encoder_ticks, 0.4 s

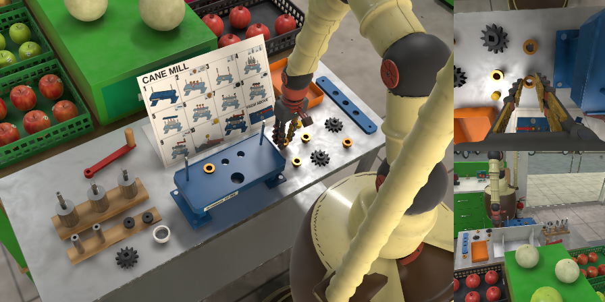R joints 15 28 42 96 0 14 -13, 491 -118 44, 0 0 -100, 3 100 0, 30. Torso joints 310. Base. Camera -171 591 1233, 48 -36 -80, -56 -83 3
2213,2367,2527,3137,2052,2207,1900,30,310,0,0,2048

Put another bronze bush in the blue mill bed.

2205,2235,2506,3236,2051,2263,1909,1,310,0,0,2048
